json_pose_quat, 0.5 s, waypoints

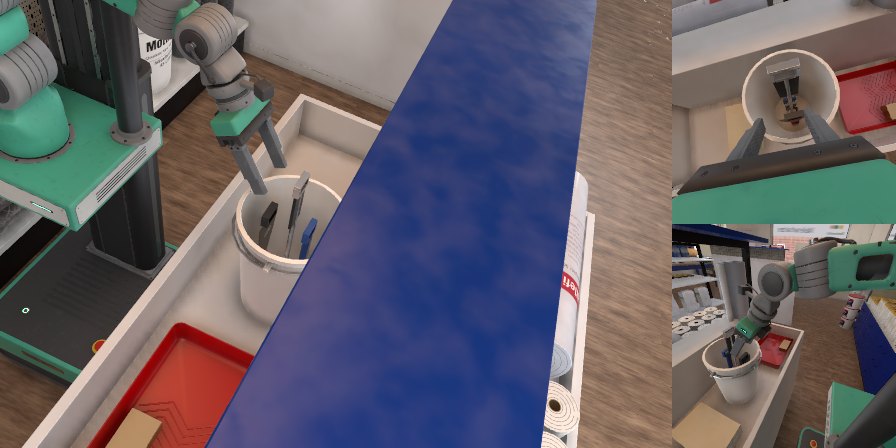R 49 532 321, 1 50 -87, 100 -3 0, 67. Camera 688 773 1019, -65 -10 -76, -36 91 19
{"arm": {"position": [0.049, 0.532, 0.321], "rotation": [0.180, -0.691, -0.675, -0.186], "gripper": 0.067}}

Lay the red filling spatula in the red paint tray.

{"arm": {"position": [0.068, 0.544, 0.264]}}
